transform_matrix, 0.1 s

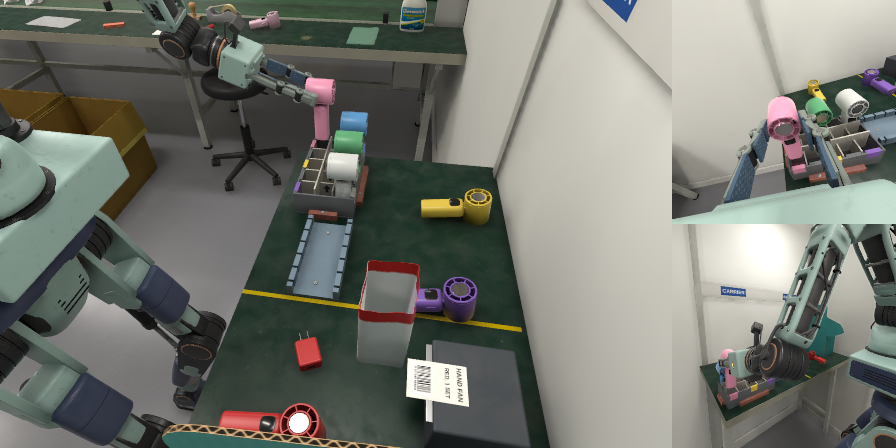R 356 456 986, 94 1 -34, 1 -100 0, 49. Base. Camera 555 -301 1362, -14 70 -71, 98 18 -1
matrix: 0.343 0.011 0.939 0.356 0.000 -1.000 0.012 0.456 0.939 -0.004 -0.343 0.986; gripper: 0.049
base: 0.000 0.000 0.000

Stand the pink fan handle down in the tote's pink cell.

matrix: 0.342 0.012 0.940 0.355 0.000 -1.000 0.013 0.457 0.940 -0.004 -0.342 0.975; gripper: 0.040
